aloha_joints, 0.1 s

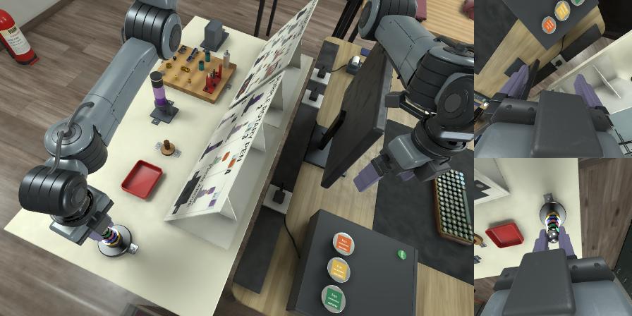R joints 20 13 32 65 -10 -88 -73, 480 -533 1002, 0 0 -100, 75 -67 0, 24. L joints 35 -12 -20 74 7 -110 17, 573 32 1181, 0 0 -100, 0 -100 0, 94. Torso joints 706. Base. Camera 698 -355 1610, -46 23 -86, 28 95 11
[0.603, -0.207, -0.357, 1.291, 0.115, -1.925, 0.301, 1.00, 0.346, 0.232, 0.561, 1.131, -0.169, -1.542, -1.276, 0.25, 0.706, 0.000, 0.000, 0.000]

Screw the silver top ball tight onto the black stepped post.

[0.602, -0.207, -0.358, 1.292, 0.115, -1.925, 0.301, 1.00, 0.351, 0.216, 0.537, 1.137, 0.037, -1.543, -1.018, 0.00, 0.706, 0.000, 0.000, 0.000]
